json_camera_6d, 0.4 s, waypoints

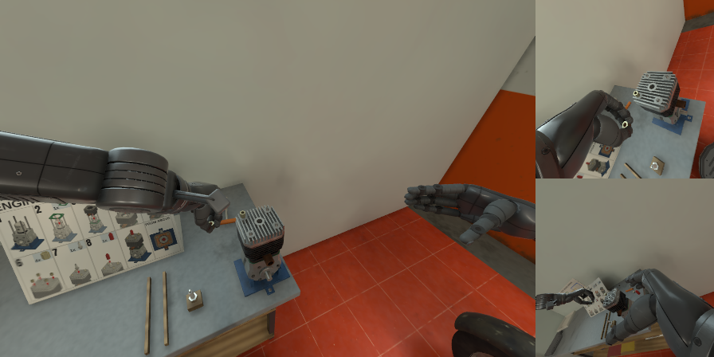R 304 60 363, -97 23 -1, -14 -55 82, 96, tips 15 -12 123, 21 106 124, 4 106 125, -13 107 122, -28 104 102. L -125 101 450, 0 80 61, -26 59 -77, 4, tips 14 -37 124, 24 -53 125, 6 -58 126, -10 -43 56, -22 -42 51. Base. Camera 638, 0 -80 -61
{"right": {"position": [0.304, 0.060, 0.363], "rotation": [-0.182, -0.804, -0.566, -0.136, -0.549, 0.824], "gripper": 0.096, "thumb": [0.015, -0.012, 0.123], "index": [0.021, 0.106, 0.124], "middle": [0.004, 0.106, 0.125], "ring": [-0.013, 0.107, 0.122], "little": [-0.028, 0.104, 0.102]}, "left": {"position": [-0.125, 0.101, 0.450], "rotation": [0.966, 0.157, -0.205, -0.258, 0.586, -0.768], "gripper": 0.004, "thumb": [0.014, -0.037, 0.124], "index": [0.024, -0.053, 0.125], "middle": [0.006, -0.058, 0.126], "ring": [-0.010, -0.043, 0.056], "little": [-0.022, -0.042, 0.051]}, "base": [0.000, 0.000, 0.000]}

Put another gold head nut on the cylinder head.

{"right": {"position": [0.306, 0.060, 0.363], "rotation": [-0.182, -0.802, -0.569, -0.144, -0.550, 0.822], "gripper": 0.096, "thumb": [0.015, -0.012, 0.123], "index": [0.021, 0.106, 0.124], "middle": [0.004, 0.106, 0.125], "ring": [-0.013, 0.107, 0.122], "little": [-0.028, 0.104, 0.102]}, "left": {"position": [-0.045, 0.103, 0.462], "rotation": [0.982, -0.115, 0.153, 0.191, 0.595, -0.781], "gripper": 0.000, "thumb": [0.013, -0.048, 0.120], "index": [0.023, -0.050, 0.124], "middle": [0.006, -0.050, 0.122], "ring": [-0.010, -0.043, 0.056], "little": [-0.022, -0.042, 0.051]}, "base": [0.000, 0.000, 0.000]}
